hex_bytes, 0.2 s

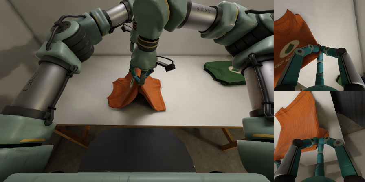R 13 266 298, -11 99 10, -86 -4 -52, 0, tips 0 -10 144, 6 2 142, -4 7 142. L 10 265 548, -1 95 32, -1 -32 95, 3, tips 0 10 144, 9 -4 143, -9 -2 143. Base. Head 0 48. Camera 1298, 0 75 67, 100 0 0

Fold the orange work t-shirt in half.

7E980176B800800800EE48008008008008008008008008007FC830771800800800F17800800800800800800800800800800800800800800
